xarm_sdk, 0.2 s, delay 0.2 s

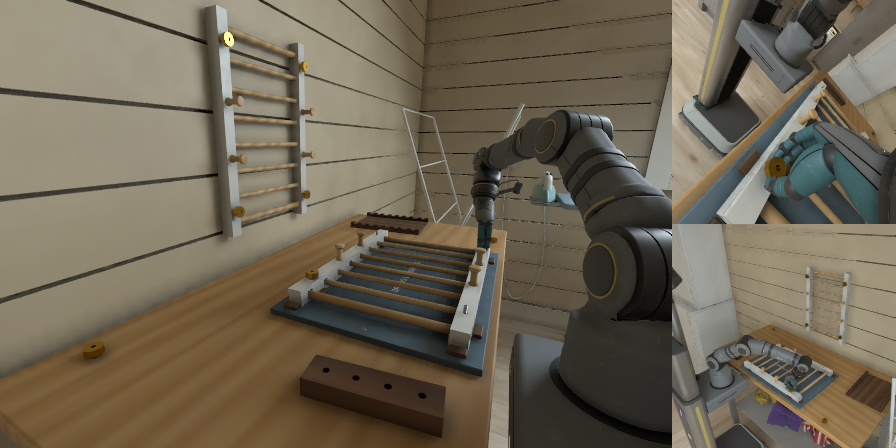R 251 -403 60, 0 -13 -99, -2 99 -13, 20, tips 12 21 104, 20 55 105, 6 53 105. Base. Camera 216 474 309, 45 -86 -24, -89 -46 0
arm.set_servo_cartesian([250.7, -402.5, 60.1, -172.6, 0.1, -179.1])
arm.set_gripper_position(213)
arm.move_thumb(11.8, 21.1, 104.4)
arm.move_index(20.1, 54.5, 105.1)
arm.move_middle(5.7, 53.4, 105.2)
base.move(0.0, 0.0, 0.0)

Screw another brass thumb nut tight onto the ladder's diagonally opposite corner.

arm.set_servo_cartesian([249.1, -403.5, 60.2, -172.5, 0.0, -235.5])
arm.set_gripper_position(37)
arm.move_thumb(14.8, 40.1, 98.4)
arm.move_index(19.0, 45.4, 102.9)
arm.move_middle(4.7, 44.4, 101.2)
